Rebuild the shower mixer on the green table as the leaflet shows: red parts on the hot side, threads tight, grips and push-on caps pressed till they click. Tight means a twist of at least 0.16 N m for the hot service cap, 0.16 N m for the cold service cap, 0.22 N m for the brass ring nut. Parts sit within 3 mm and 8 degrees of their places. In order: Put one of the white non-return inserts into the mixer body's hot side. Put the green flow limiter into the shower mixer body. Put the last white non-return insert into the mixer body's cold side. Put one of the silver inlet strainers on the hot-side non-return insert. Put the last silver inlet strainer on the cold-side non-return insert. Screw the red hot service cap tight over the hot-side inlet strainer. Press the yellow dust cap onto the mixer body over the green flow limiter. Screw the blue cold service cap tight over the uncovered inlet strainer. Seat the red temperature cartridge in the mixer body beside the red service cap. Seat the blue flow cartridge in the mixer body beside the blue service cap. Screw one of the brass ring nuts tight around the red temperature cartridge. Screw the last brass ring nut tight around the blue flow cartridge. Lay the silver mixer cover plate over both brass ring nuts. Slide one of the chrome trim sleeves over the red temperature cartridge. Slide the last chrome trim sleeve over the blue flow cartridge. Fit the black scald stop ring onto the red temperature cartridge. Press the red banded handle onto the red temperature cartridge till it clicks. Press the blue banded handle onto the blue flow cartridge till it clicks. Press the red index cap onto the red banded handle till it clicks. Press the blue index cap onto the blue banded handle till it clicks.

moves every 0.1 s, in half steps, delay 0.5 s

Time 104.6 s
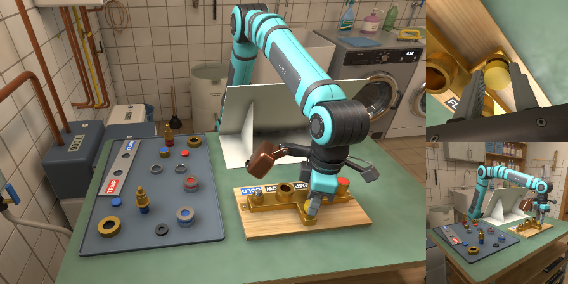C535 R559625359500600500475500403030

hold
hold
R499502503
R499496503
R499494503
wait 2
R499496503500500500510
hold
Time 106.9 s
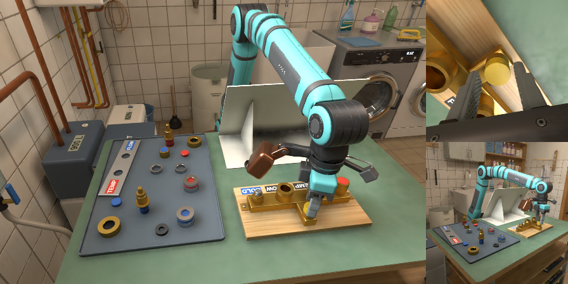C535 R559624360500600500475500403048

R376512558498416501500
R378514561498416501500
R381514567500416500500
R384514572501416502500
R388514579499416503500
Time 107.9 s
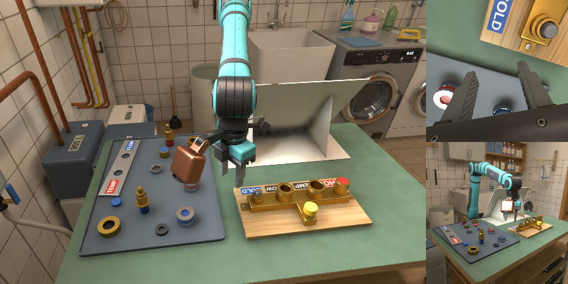C535 R512621379501600500563499423048

R404514597501416502500
R407514598501420502500
R410514601500430500500
R416512598500444500500
R433510583500464500500
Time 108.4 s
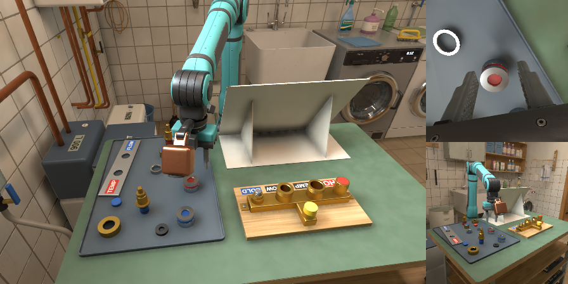C535 R488624396501600500597499477048

R451506563501482502500
R473502537
hold
hold
hold
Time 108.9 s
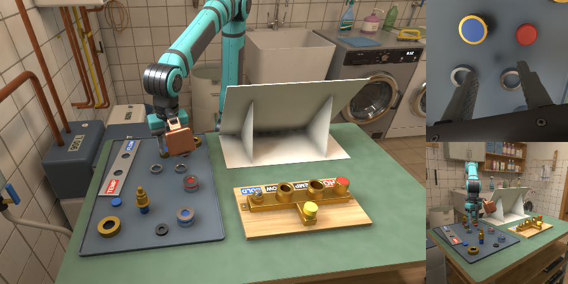C535 R465628420501600500592499539048

hold
hold
hold
R504498502
hold
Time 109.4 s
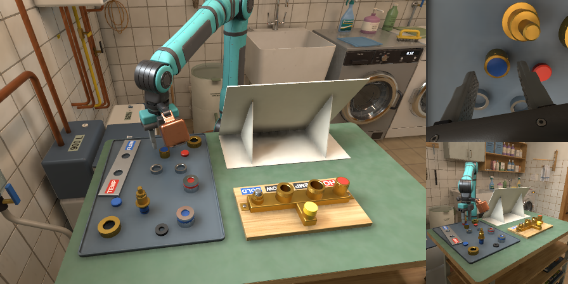C535 R459630428500600500589500546048

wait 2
R501510502
R501522502
R499534503
R499534503
R499528503
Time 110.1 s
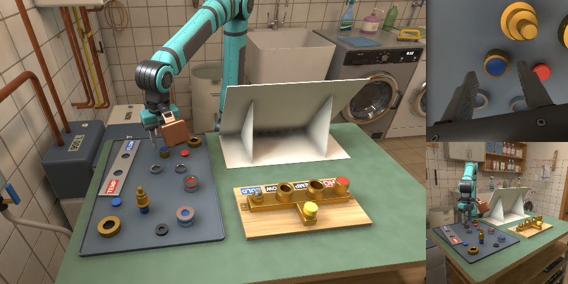C535 R459630428500600500589500546048

R501518502
R501510502
hold
hold
hold
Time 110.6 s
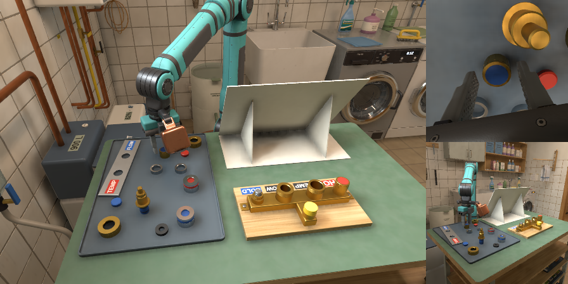C535 R459635428500600500589500546048

R503498501498500501469
hold
hold
hold
hold
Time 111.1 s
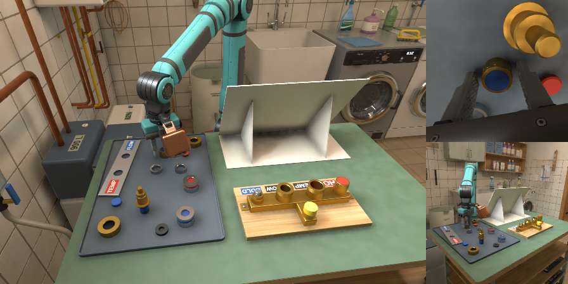C535 R459638428500600500589500546048

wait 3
R513484490
R529468474
R556458449
R576456428
R590460413501494497500
R595462408499482498500
R594466411499446498500
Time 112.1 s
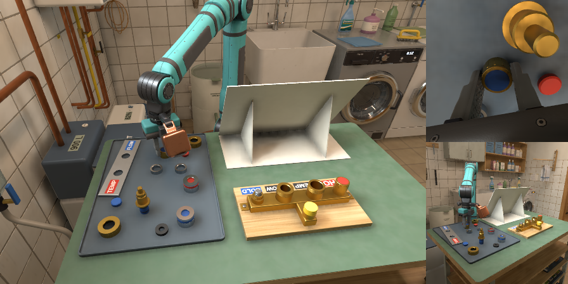C535 R459637428500600500589500546033

R591466417499408498500
R587468422499380498500
R584468426501368497500
R583470428500364500500
R584470430500364500500
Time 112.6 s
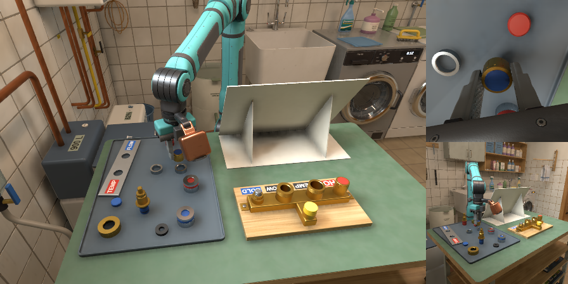C535 R475629412500600501587500549033

R585470432500364500500
R588470433502364499500
R591470438502364499500
R594470443502366499500
R598474445500372500500
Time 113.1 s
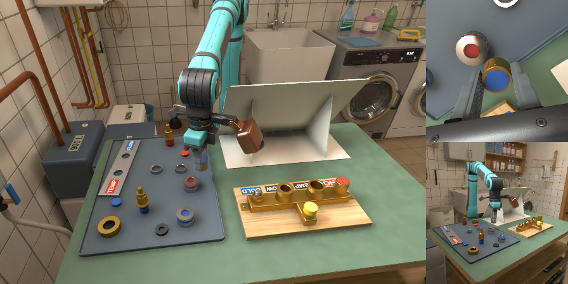C535 R492623396500600500531500595033

R599484447500386500500
R582502457500420500500
R557518471499458498500
R530518487499486498500
hold
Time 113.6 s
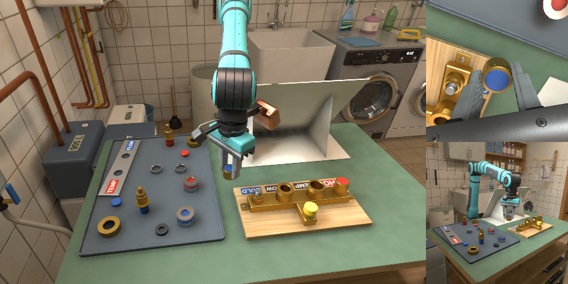C535 R513616380500600500426500567033

hold
R499498503500500500500
hold
hold
hold
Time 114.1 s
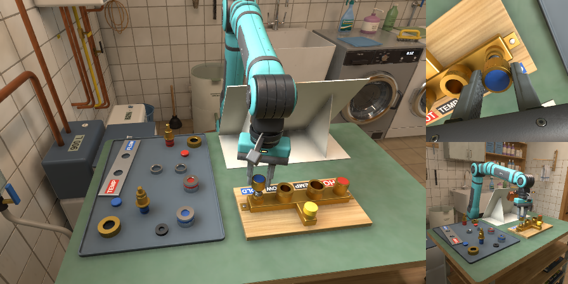C535 R529617371500600500401500517033

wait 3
R499504503
R498514501
R498522501
R500526500
R501522502
R501516502
hold
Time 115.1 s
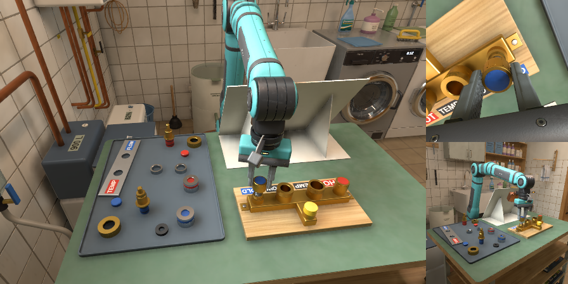C535 R529618371500600500401500517033

R499502503
hold
hold
R501498502500544500500
R501498502500590500500
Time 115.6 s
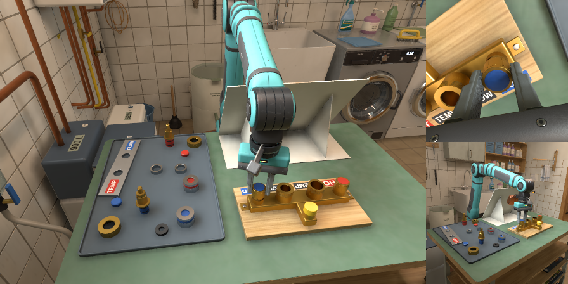C535 R529623371500600500401500517033

R501498502500624500500
R501498502500632500500
R501498502500632500500
R501498502500632500500
R501498502500632500500
R501498502500632500500
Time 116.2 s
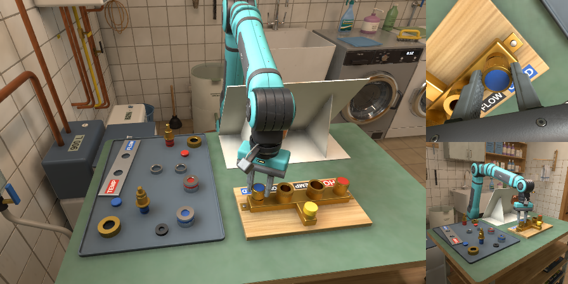C535 R529624371500600500412500548033

R501498502500632500500
R501498502500632500500
R501498502500632500500
R501498502498634501500
R501498502498634501500
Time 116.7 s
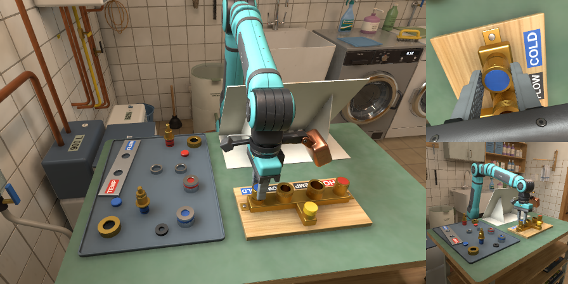C535 R529624371500600500494500600033

R500498500498632501500
R500498500498632501500
R500498500498632501500
R500498500498632501500
R500498500498632501500
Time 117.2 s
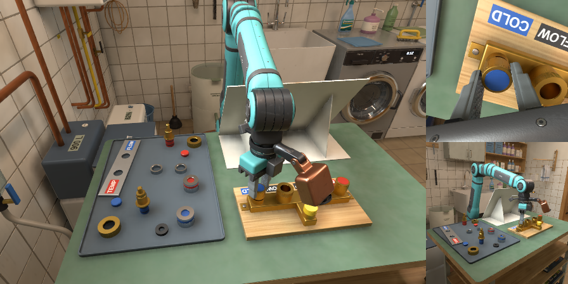C535 R529624371500600501582500557033

R500498500500632500500
R500498500501632502500
R498498501501632502500
R498498501501632502500
R498498501501634502500
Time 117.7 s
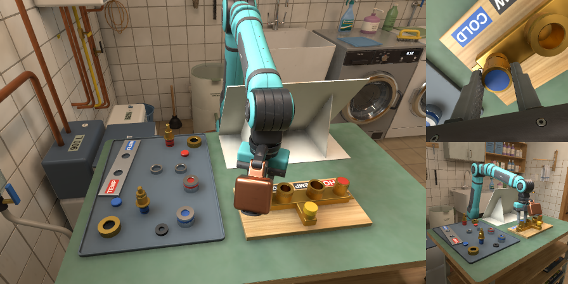C535 R529624371501600500595499470033

R499498503501634502500
R499498503501632502500
R499498503500632500500
R499498503500632500500
R499498503500632500500
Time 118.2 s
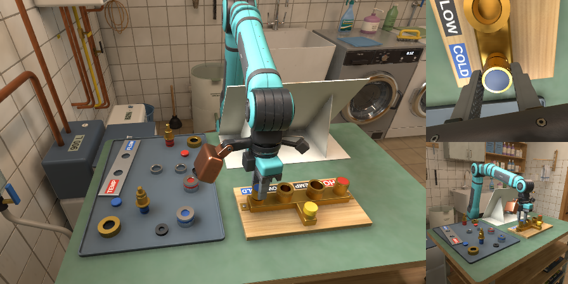C535 R529624371501600500514500401033

R499498503500612500500
R499498503500570500500
hold
hold
hold
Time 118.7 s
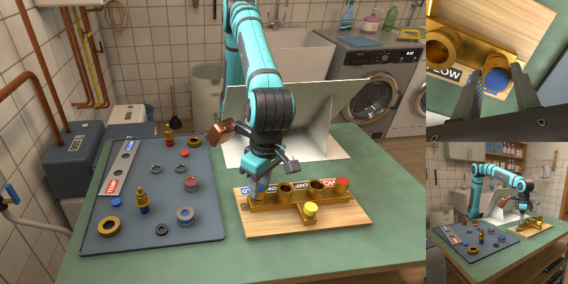C535 R529624371500600500430500429033

R499498503500498500510
R499498503500498500508
R501498502500494500500
R501498502500460500500
R501498502500416500500
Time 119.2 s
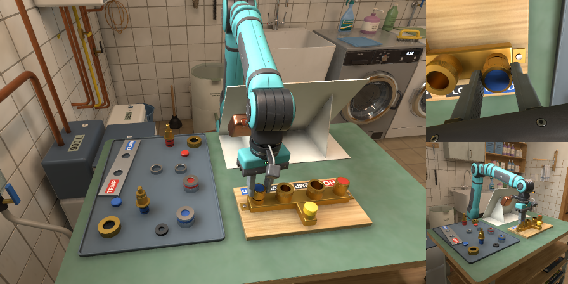C535 R529624371500600500404500473033

R501498502500380500500
R500498500500368500500
R500498500500368500500
R499498503500368500500
R499496503498368501500
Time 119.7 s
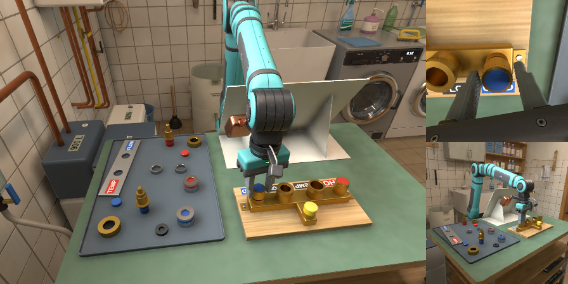C535 R529624371500600500408500460041

R499496503498368501500
R501496502498368501500
R501498502500368500500
R501498502500366500500
R499498503500368500500
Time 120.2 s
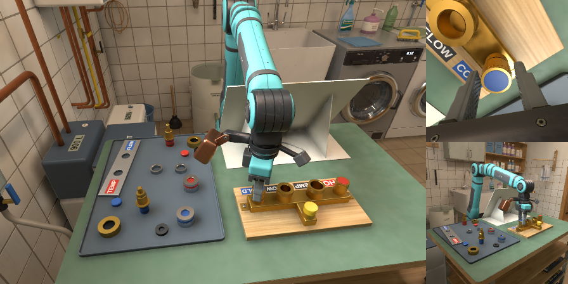C535 R529624371500600501483501401041

R499498503499368498500
R499498503499368498500
R501498502499368498500
R501498502499368498500
R501496502500368500500
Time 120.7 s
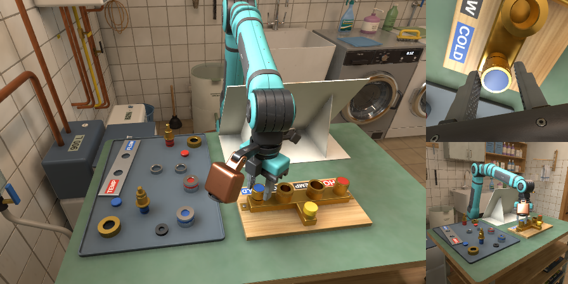C535 R529624371500600501568501427041

R499496503500368500500
R499496503500368500500
R499498503500368500500
R500498500502368499500
R500498500502368499500
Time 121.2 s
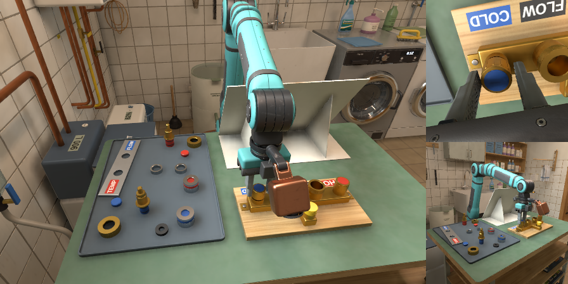C535 R529624371500600500598500520041

R500498500502368499500
R499498503500366500500
R499498503500366500500
R499498503500368500500
R501498502502368499500
